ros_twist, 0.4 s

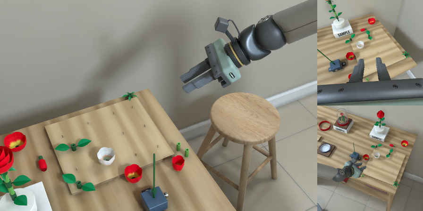R 376 -506 218, 76 -27 -59, -34 -94 0, 26. Base. Camera 764 122 849, -32 -64 -69, -90 44 1

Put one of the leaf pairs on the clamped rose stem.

twist: {linear: {x: 0.212, y: 0.005, z: -0.080}, angular: {x: -0.08, y: -0.24, z: -0.12}}
gripper: {position: 0.026}
cmd_vel: {linear: {x: 0.000, y: 0.000}, angular: {z: 0.000}}
